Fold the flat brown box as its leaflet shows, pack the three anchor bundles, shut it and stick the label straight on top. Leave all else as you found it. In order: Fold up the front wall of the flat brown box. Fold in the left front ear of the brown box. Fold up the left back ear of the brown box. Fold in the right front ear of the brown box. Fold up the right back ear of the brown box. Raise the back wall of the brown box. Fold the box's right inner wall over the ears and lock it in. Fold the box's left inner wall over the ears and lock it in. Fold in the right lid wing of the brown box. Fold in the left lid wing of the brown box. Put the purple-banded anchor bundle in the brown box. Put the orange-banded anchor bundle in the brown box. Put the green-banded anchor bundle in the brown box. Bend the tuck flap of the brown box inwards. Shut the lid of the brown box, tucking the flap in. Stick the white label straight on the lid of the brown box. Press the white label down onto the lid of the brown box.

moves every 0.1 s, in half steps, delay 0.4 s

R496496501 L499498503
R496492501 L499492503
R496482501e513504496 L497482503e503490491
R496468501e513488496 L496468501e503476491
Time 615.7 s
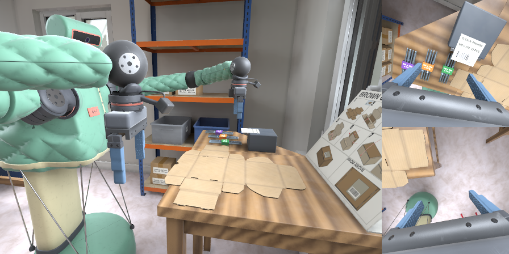C514 R469549356500600500490500401110e352497307 L557544487500600500490500400110e506504602

R496454501e513482494 L499456503e505466490
R496446501e515480493 L499446503e505460488
R498444501e515476495 L499444503e505456488
R496454501e515480495 L496452501e505462488
R497460503e513482496 L499460503e505468490
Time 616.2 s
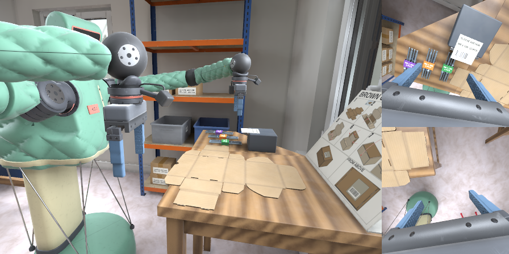C514 R469544356500600500490500401110e352493307 L557540487500600500490500400110e506501602

R497462503e513482496 L499462503e505470490
R496462501e513484494 L499462503e505470490
R496456501e513478494 L498458501e505464490
R496452501e513474496 L496452501e505460490
R496452501e513476496 L497452503e503460491
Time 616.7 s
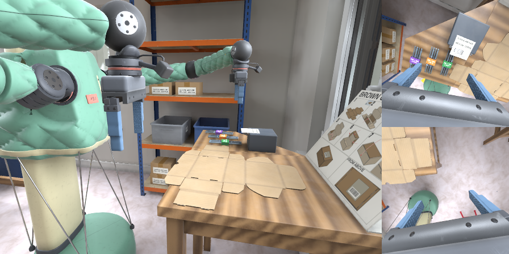C514 R469532356500600500490500401110e352482307 L557527487500600500490500400110e506489602

R496458501e513482496 L499460503e503466491
R496470501e513488494 L499472503e505476490
R498480501e513490494 L499480503e505482490
hold
hold
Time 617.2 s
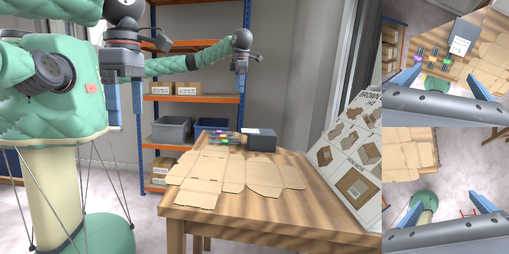C514 R469520356500600500490500401110e352470307 L557515487500600500490500400110e506477602

hold
hold
hold
B500497498
B500490494
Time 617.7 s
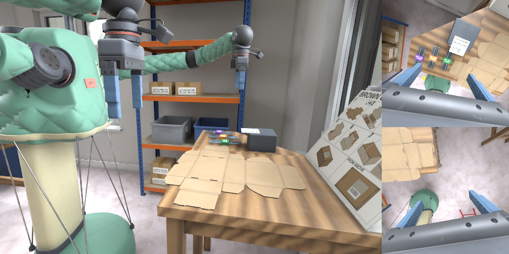C514 R469517356500600500490500401110e352465307 L557513487500600500490500400110e506473602

R496498499 B500480488
B500471482
B500463478
B500458475
B499456473
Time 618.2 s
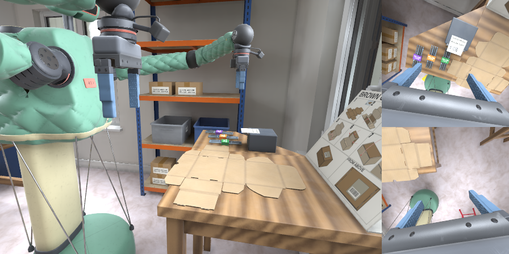C514 R467517352500600500489500401110e350465305 L557513482500600500489500401110e507472599

B499456473
B500459475
B500466479
B500474484
B500484490
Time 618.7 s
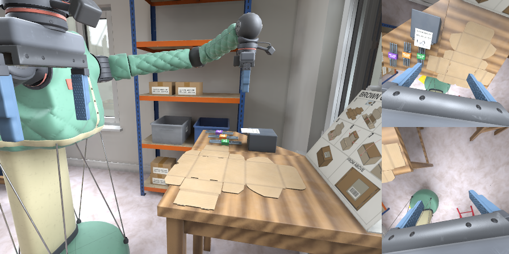C514 R450517320500600501480500402110e330464286 L551513441500600500480500402110e512472565

hold
L499498507
hold
hold
hold
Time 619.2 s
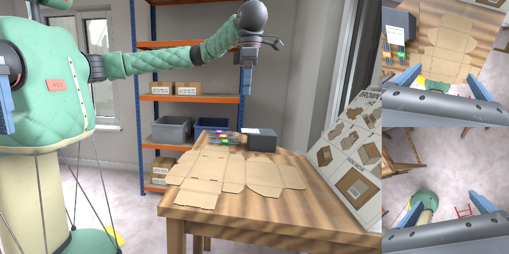C514 R437517301500600501474501404110e315465272 L545513415500600501474501403110e514472539

hold
hold
hold
R497496504
hold
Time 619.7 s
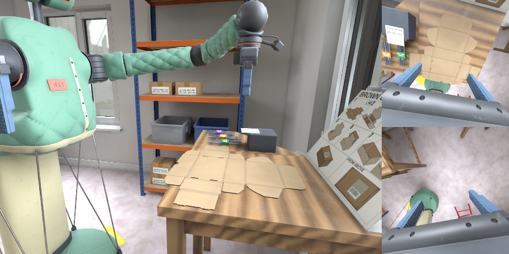C514 R437517301500600500474500404110e314465272 L545513416500600500474500403110e514472537

R497496504502502499500
R498496510504506498500
R501496515505508497500e512514494
R503496519508510498500e517512494
R506494524511514499500e514508493
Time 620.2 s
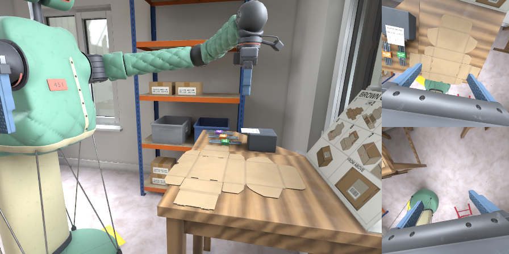C514 R437517301500600501474500404110e314465272 L545513416500600500474500403110e514472538

R508492529514518497500e512508494
R509490534516520496500e513506495
R510488537518524495500e512502496
R512486541521528498500e516500496
R517484545524530499500e518498495
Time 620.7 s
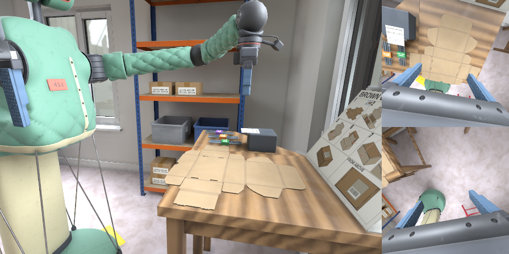C514 R439517306502600508463508407110e314463272 L545513416500600500474500403110e514472538

R519482551527534500500e519494497
R521476554530538501500e520488499
R525472557531540504500e521486498
R529468560535544507500e523486497
R531466560539546509500e524480499
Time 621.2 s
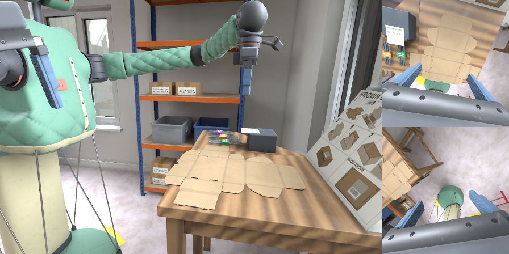C514 R443514317509596527442526423110e315460273 L545513416500600500474500403110e514472538

R533460559540548511500e525478501
R538456561544552516500e528476501
R542454559546552519500e532474501
R547450557548554523500e534474500
R551448555550556526500e537474501
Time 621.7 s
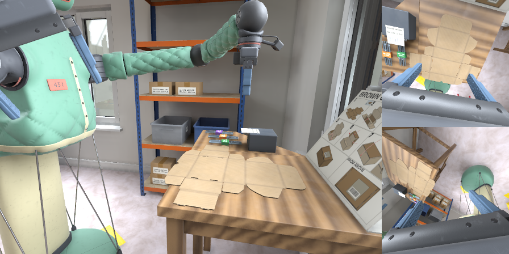C514 R452506332519584550415540465110e318454273 L545513416500600500474500403110e514472538

R553448549551556530500
R558446547556556534500
R562448542558556538500
R565452534560556541500e550478501
R567456529563558544500e552484500
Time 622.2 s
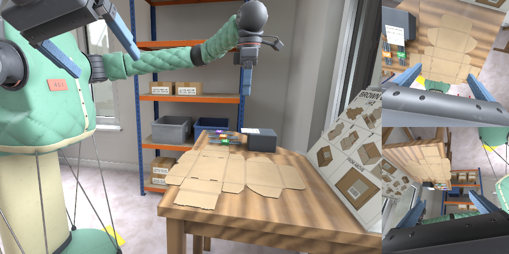C514 R465494347534563570406520528110e324446275 L545513416500600500474500403110e514472538

R570462522564558546500e555484501
R573468519566556549500e562484502
R572478512567554551500e564484501
R573486507568556553500e567484504
R573494503568558553500e571486506
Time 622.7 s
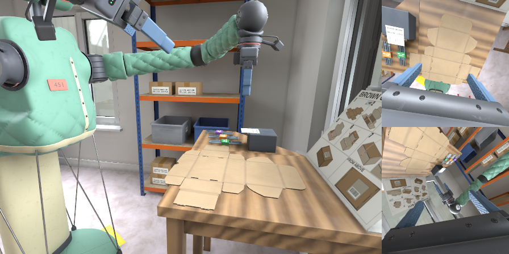C514 R484482356555539574438458567110e334437276 L545513416500600500474500403110e514472538

R573504498569558555500e573488507
R576514495567560555500
R572526492564560555500
R565534496561560552500
R559542497555560550500
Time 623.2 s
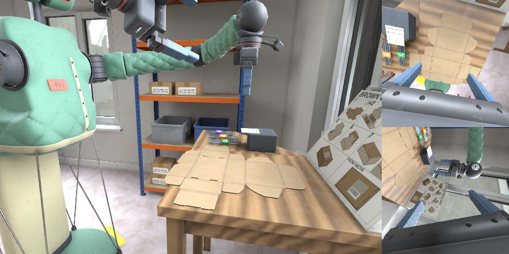C514 R505478358575527560505407536110e348431278 L545513416500600500474500403110e514472538

R549550499547560548500
R539554505542556546500e592488525
R529558512541556544500e593490528
R518560518536554544500e591490532
R507564526532552544500e592492534
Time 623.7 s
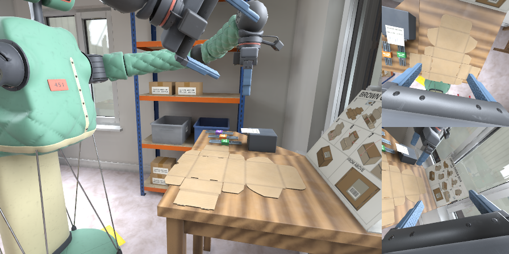C514 R524488356585542533552422465110e367425283 L546513416500600500474500403110e514472538

R496564531528548542500e587494534
R489562535526546541500e585500535
R482560539524546542500e583506534
R475556542518542540500e579510531
R470552547516540539500e576512530
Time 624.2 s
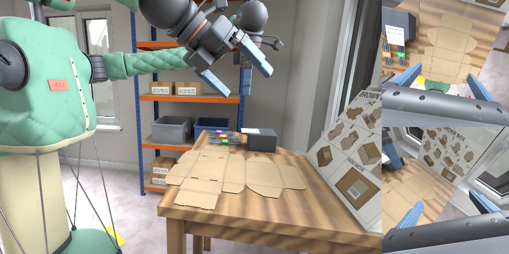C514 R529506360572569510545466417110e388422290 L546513416500600500474500403110e514472538

R466546547514536536500e572514530
R464540548511534535500e566518527
R462532544508530532500e561518527
R464526543507526530500e558520524
R467522540505522527500e553522520
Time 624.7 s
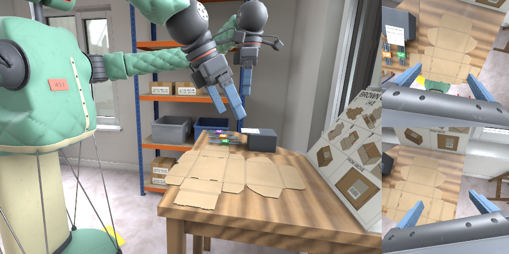C514 R524522371543590501513495401110e406422298 L545513416500600500474500403110e514472538

R467518537504520525500e549522520
R470516533502518521500e544520520
R474510529500514518500e538520516
R477506525501510515500e534518514
R482504518501508511500e528516510
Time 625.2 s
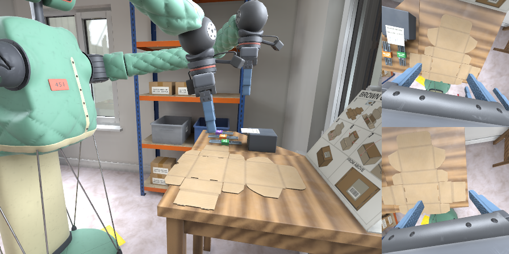C514 R514531382516599500487502401110e418424304 L545513416500600500474500403110e514472538

R487502514500506509500e524514508
R491500509500504504500
hold
hold
hold
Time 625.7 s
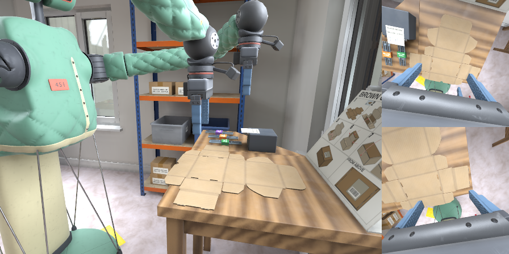C514 R508534388502600500475500403110e425426307 L545513416500600500474500403110e514472538

hold
hold
R496494502
hold
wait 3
L497498499498498501500
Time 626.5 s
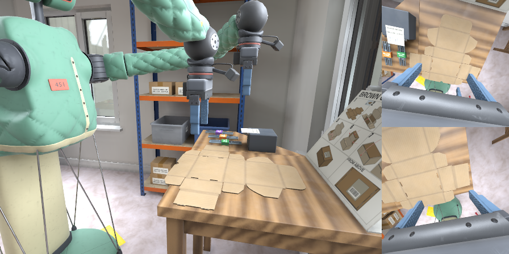C514 R508534389500600500474500404110e425426308 L546513416500600500474500403110e514472538

L494496497495496503500
L491494496491494505500
L490494494488492506500e501508502
L488492490484488508500e500506504
R498496501 L485488488481484512500e500514509
L481486485479482515500e500514509
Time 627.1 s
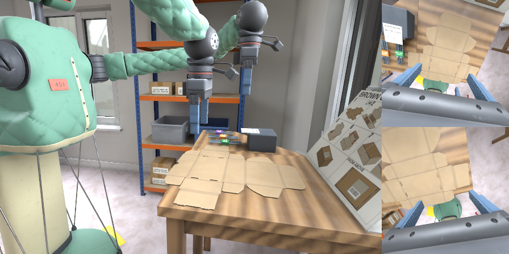C514 R508534389500600500474500403110e425426308 L545513415498600498476497403110e514473538

L481482481475478517500e500518513
L480476479473474521500e498518519
L478470480472472524500e498518522
L478464480469470527500e497522524
L480454479467466533500e496522527
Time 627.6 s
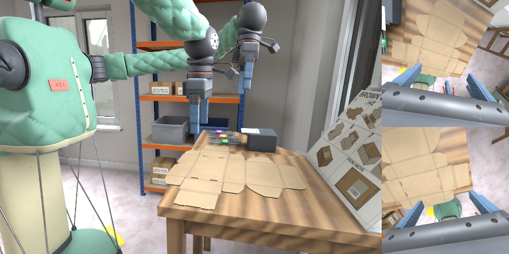C514 R508534389500600500474500403110e425426308 L541510411489597480491479403110e513473542

L479446477466464538500e496524527
L479438477466462543500e494518528
L479432477468460551500e495520525
L481424476469460557500e496522522
L479420473470458563500e496516518
